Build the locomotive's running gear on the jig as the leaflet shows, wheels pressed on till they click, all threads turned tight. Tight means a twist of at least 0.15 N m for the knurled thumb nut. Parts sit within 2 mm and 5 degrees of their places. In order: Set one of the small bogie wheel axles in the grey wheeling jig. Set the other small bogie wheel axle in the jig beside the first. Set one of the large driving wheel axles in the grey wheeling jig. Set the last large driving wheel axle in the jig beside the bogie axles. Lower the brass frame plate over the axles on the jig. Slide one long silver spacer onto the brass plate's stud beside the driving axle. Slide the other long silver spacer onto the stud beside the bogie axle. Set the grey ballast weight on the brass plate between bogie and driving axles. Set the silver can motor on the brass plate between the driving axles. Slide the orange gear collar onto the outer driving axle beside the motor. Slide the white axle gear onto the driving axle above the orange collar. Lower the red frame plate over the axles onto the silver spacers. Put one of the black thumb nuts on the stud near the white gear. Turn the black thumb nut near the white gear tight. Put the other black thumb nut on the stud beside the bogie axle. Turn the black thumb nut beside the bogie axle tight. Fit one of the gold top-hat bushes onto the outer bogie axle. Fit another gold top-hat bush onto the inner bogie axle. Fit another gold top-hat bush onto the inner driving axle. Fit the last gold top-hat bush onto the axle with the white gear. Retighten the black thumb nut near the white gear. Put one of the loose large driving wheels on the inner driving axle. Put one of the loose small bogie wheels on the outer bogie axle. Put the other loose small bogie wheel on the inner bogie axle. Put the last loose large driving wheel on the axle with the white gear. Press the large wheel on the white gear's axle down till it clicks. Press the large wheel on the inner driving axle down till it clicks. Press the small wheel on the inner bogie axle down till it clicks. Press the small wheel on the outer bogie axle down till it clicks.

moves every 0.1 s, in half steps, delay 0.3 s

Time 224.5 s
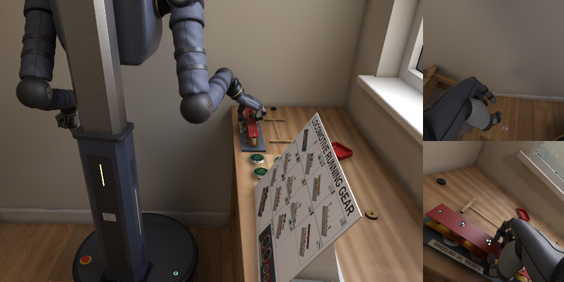C529 R544649563505600502600495499017t517524607i517569608m506544568r490541561l478541555e494599484 L356675584500600500560500420010t515471624i515436626m506456574r490460566l478461559e375592492

R500506500
R500504500
R500502500
hold
hold
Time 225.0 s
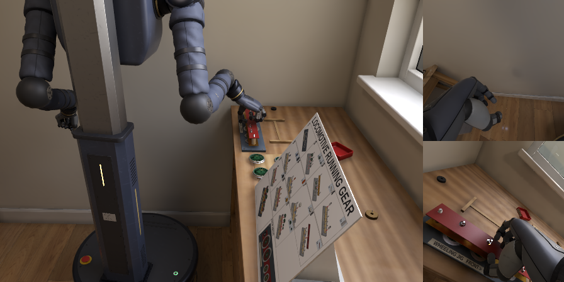C529 R545651563504600502600496499017t517524607i517569608m506544568r490541561l478541555e494599484 L356675584500600500560500420010t515471624i515436626m506456574r490460566l478461559e375592492

R500502500t500501500i501497499
Rt500500501i500499500
Rt500498500i500501500
Rt499497500i499503500
Rt499496500i499504500
Rt499494500i499507500m500500502r500500501l500500501
Rt500496500i499505500m500500503r500499503l500499502
Rm500500504l501499503
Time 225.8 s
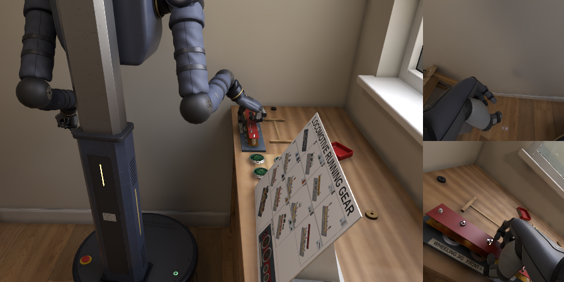C529 R545651563504600502600496499020t516522607i517570608m506544568r490541561l478541555e494599484 L356675584500600500560500420010t515471624i515436626m506456574r490460566l478461559e375592492

Rm500500503r500499503l501499503
Rm500500502r500500502
Rr500500502
Rm500500501
hold
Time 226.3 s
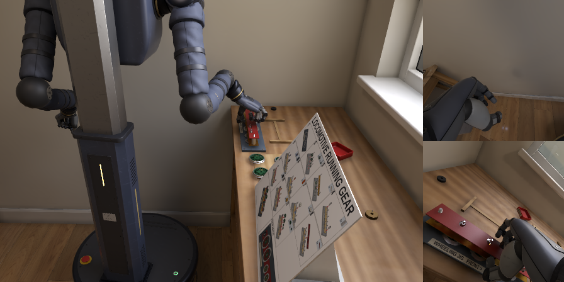C529 R545651563504600502600496499028t516517607i516577608m506544573r490540564l479539559e494599484 L356675584500600500560500420010t515471624i515436626m506456574r490460566l478461559e375592492

R500494500
R500482500
R500462500e514494495
R498442500
R508438516500492502500
R527450550498478501500
R541468578498470501500e581510550
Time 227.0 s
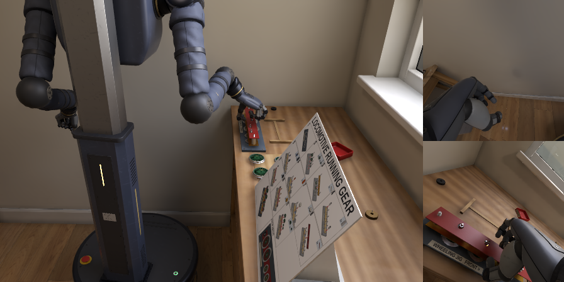C529 R545647563505600502600495499028t516517607i516577608m506544574r490540566l479539559e495599484 L356675584500600500560500420010t515471624i515436626m506456574r490460566l478461559e375592492

R550488592498468501500e584508561
R553500597500468502500e576504568
R551504598500468502500e570500568
R549506598500466500500e566494567
R551506596500466500500
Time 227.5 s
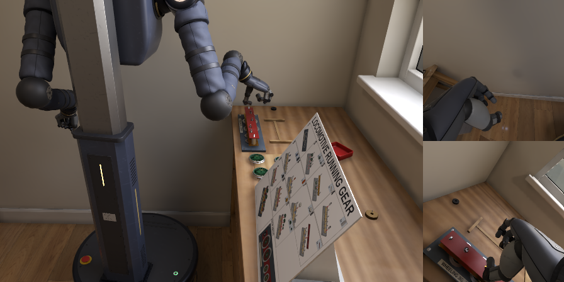C529 R552636578503600501598497519028t516517607i516577608m506544574r490540566l479539559e511600493 L356675584500600500560500420010t515471624i515436626m506456574r490460566l478461559e375592492

R551510596500468502500
R551516596500468502500
R547530589500468502500
R540550575500468500500
R525558551502472500500
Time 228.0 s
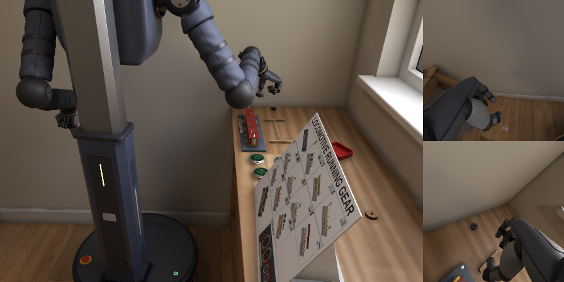C529 R566638604501600500588499548028t516517607i516577608m506544574r490540566l479539559e529599513 L356675584500600500560500420010t515471624i515436626m506456574r490460566l478461559e375592492

R509552521502480500500
R501536504502488500500
R496518499
R498506500
hold
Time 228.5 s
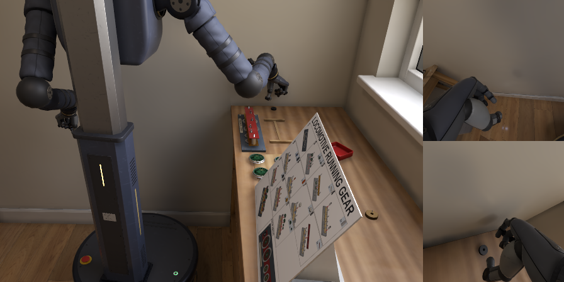C529 R575649621500600499573501569028t516517607i516577608m506544574r490540566l479539559e535596527 L356675584500600500560500420010t515471624i515436626m506456574r490460566l478461559e375592492

hold
R502508500t500502500i500499500
R504520499t500504499i500496499m500500499r500500499
R504534499t501503500i501497500m500499500r500500501
R502542500t500502499i500497499r500500499
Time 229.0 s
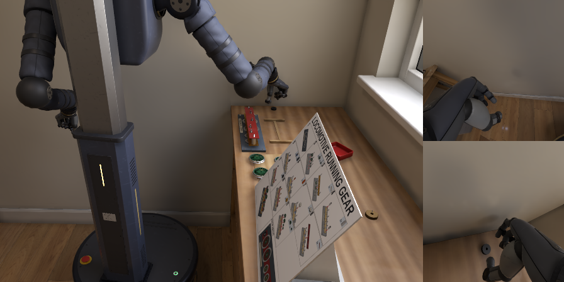C529 R575651621500600500571500570028t516517607i516577608m506544574r490540566l479539559e535596526 L356675584500600500560500420010t515471624i515436626m506456574r490460566l478461559e375592492

R500538500t501506499i501495498m500500498r500500498l500500498
R500526500t500499500i500499500m500501500r500500501l500500501
R500512500t500502500i500496500m500500499r500500499l500500499
Rt500498501i500502502m500500502r500500501l500500501
Rm500500501
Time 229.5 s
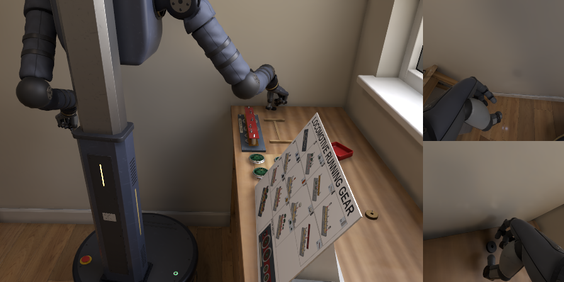C529 R576660621500600500571500570021t516522606i517572606m506543573r490540565l479539559e533598528 L356675584500600500560500420010t515471624i515436626m506456574r490460566l478461559e375592492

hold
Rt500504500i500495500
Rt501505500
Ri501494500
Rt501503500i501495500
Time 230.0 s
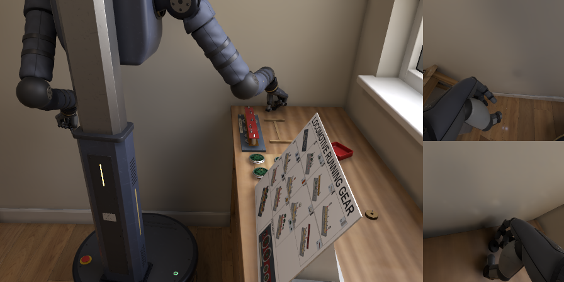C529 R576662621500600500571500570022t516521607i517572608m506544574r490540566l478539559e532598529 L356675584500600500560500420010t515471624i515436626m506456574r490460566l478461559e375592492

Ri501494500
Rt500502500i500494500
Rt500499499i500499499
Rt500502499i501498498m500500499r500500499l501500499
Rt500505498i501496497m500500497r500500497l501500497
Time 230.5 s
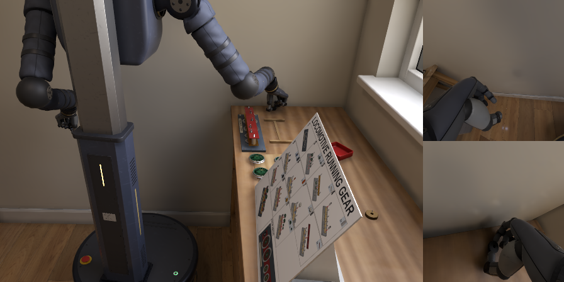C529 R576662621500600500571500570012t518527607i518564608m506544574r490540566l478539559e532598529 L356675584500600500560500420010t515471624i515436626m506456574r490460566l478461559e375592492

Rt500505498
Rt501506498i501493498m500500497r500500497l501500497
Rm500500497r500500497
Rt500503499i500494498m500500497r500500497l500501498
Rt500501499i500496498m500500497r500500497l500500498
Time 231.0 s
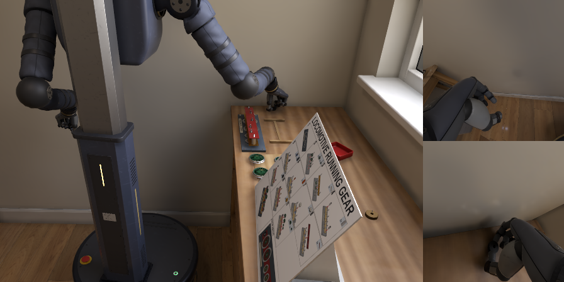C529 R576662621500600500571500570010t517528606i518563608m506544572r490540563l479539557e532598529 L356675584500600500560500420010t515471624i515436626m506456574r490460566l478461559e375592492

Rm500500497r500501498l500501498
R500500500l500501499
R500494500r499502500l500501500
R500484500
R500468500
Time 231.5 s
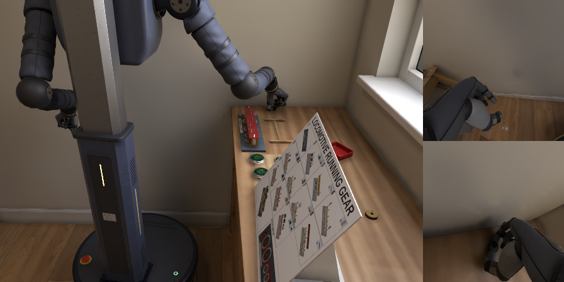C529 R576662621500600500571500570010t517529607i518563608m506544566r490540559l479540553e532598529 L356675584500600500560500420010t515471624i515436626m506456574r490460566l478461559e375592492

R498454500500502500500
R489436493500514500500e510492486
R477422482500524502500e500498482
R457432465498530501500m500500501e484510472
R434454447498532501500t500503498i501495498
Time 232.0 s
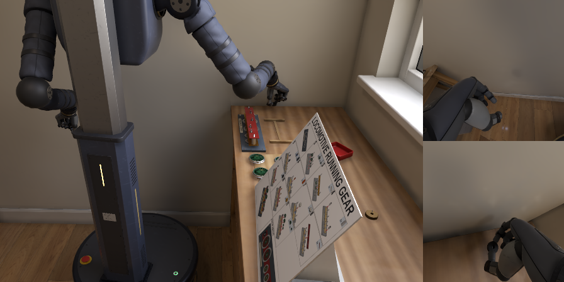C529 R576654621500600500572500569010t518528607i518562608m506544566r490542559l478541553e534597527 L356675584500600500560500420010t515471624i515436626m506456574r490460566l478461559e375592492

R424474439498532501500m500501499r500500499l500500499
R421486436500532502500t500504498i501494498m500501498r500501498
R421494436500532502500i501493497m500501497r500501498l500501498
R424502439498530501500t499505497r500501498
R439516453498526501500
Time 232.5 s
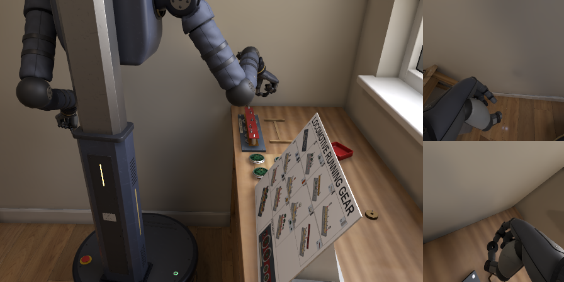C529 R561640608499600500589501546009t518529607i518563608m506544566r490542559l478541553e528600519 L356675584500600500560500420010t515471624i515436626m506456574r490460566l478461559e375592492

R458526469498520501500
R479524485498512501500
R495514497
R500506500
hold
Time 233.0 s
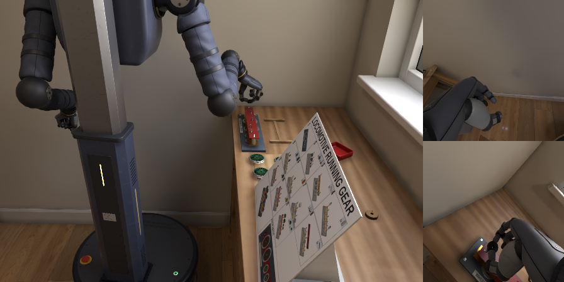C529 R545643596498600499597502524010t518529607i518563608m506545563r490543556l478542551e514606510 L356675584500600500560500420010t515471624i515436626m506456574r490460566l478461559e375592492

hold
hold
R500504500498500508500
R500508500499500514500
R502510500499500514500
R502510500499500512500
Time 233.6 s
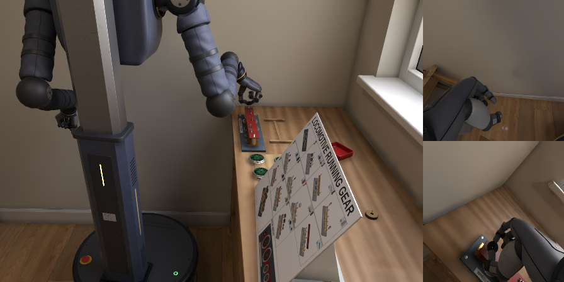C529 R545644596498600499597502523010t518529607i518563608m506545563r490543556l478542551e513606510 L356675584500600500560500420010t515471624i515436626m506456574r490460566l478461559e375592492

hold
hold
hold
hold
R500500500498500501500
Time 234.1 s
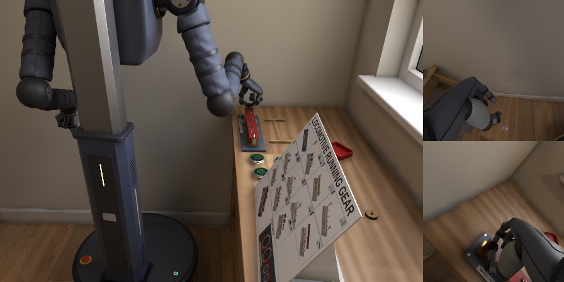C529 R545646596487599498597513523010t518529607i518563608m506545563r490543556l478542551e513606512 L356675584500600500560500420010t515471624i515436626m506456574r490460566l478461559e375592492

R500502500496500501500e509496504
R500504500
R500506500
R500506500
R500506500
R500506500
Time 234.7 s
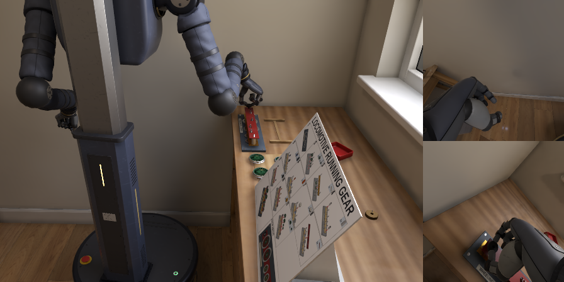C529 R545647596487599496596514522010t518529607i518563608m506545563r490543556l478542551e514606512 L356675584500600500560500420010t515471624i515436626m506456574r490460566l478461559e375592492

hold
hold
Rt501504499i501497499m500500501r500500501l500500501
Rt500498500i500504500m500500502r500499502
Rt499497500i501505500m500500503r500499502l500499502
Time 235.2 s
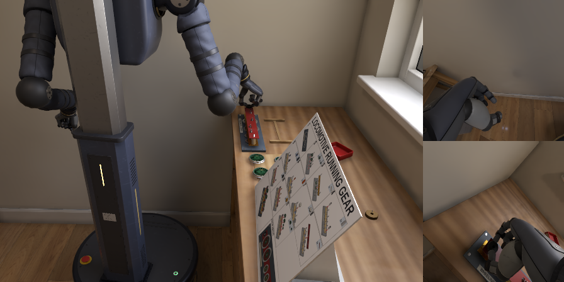C529 R545648596487599496596514523010t518529607i518563609m506545563r490543556l478542551e514606512 L356675584500600500560500420010t515471624i515436626m506456574r490460566l478461559e375592492

R500504500t495498500i505503500m500500503r500500502l501499502
Rt490500500i509499500r500500502
Rt488503500i511496500m500500502r500500502l501500502
Rt491504500i507495500
Rt498506500i502494499r500500501l500500501
Rt504508499i497492498m500500501r500500501
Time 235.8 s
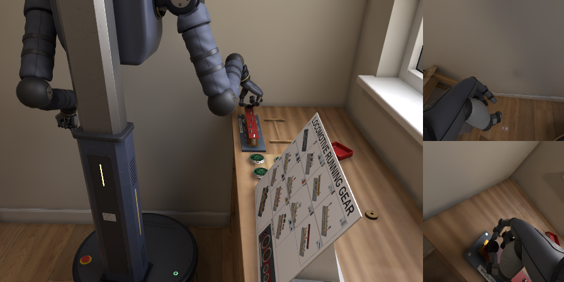C529 R545648596487599496596514522013t510528606i525566609m506545567r490542560l478541554e514606512 L356675584500600500560500420010t515471624i515436626m506456574r490460566l478461559e375592492

Rt506509498i494491497l500500501
Rt506506499m500500501
Rt507505498i496494497
Ri496495497r500500501
Rt508505497i495495496
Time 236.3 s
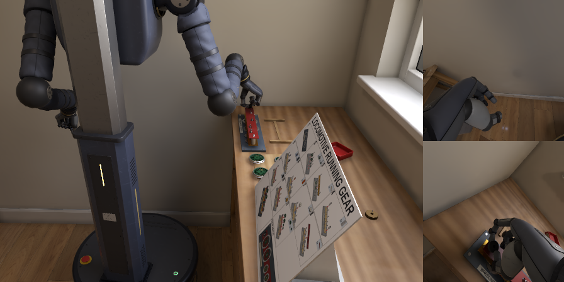C529 R545648596487599496596514523003t506534607i528559609m506545569r490542562l478541556e514606512 L356675584500600500560500420010t515471624i515436626m506456574r490460566l478461559e375592492

Rt508505497i495495496m500500501
Rt508505496i495494496
Rt509505496
Ri497493496
Rt506506497i498492497
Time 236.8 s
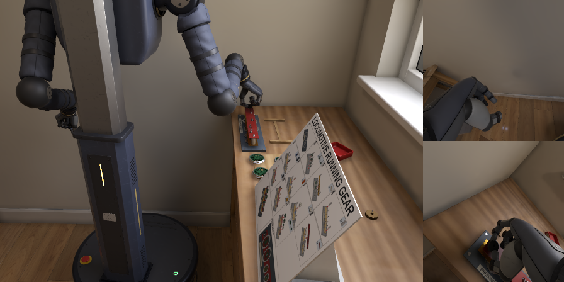C529 R545648595487599496596514523006t511533607i523562609m506545570r490542562l478541556e514606512 L356675584500600500560500420010t515471624i515436626m506456574r490460566l478461559e375592492

Rt503497500i498500500
Rt502496500i499503500
Ri500504499
Rt497498500i503503500
Rt491500500i508500500
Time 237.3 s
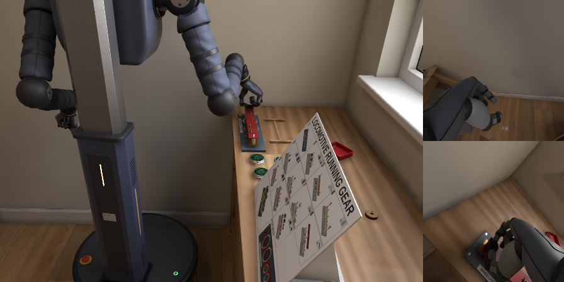C529 R545648595487599496596514523010t517530607i518564609m506545570r490542562l478541556e514606512 L356675584500600500560500420010t515471624i515436626m506456574r490460566l478461559e375592492

Rt488502500i511497500
Rt489503500i509496500
Rt495504499i504495499
Rt502507499i498492498
Rt506509498i495490497
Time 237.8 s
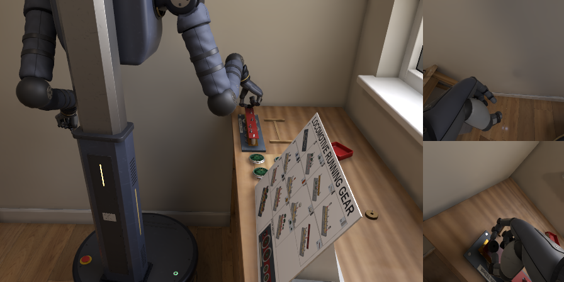C529 R545648596487599496596514523011t507529607i528565609m506545570r490542562l478541556e514606512 L356675584500600500560500420010t515471624i515436626m506456574r490460566l478461559e375592492

Rt507507499i495493498
hold
Rt507505498
Rt507504497i495494496
Rt508505497
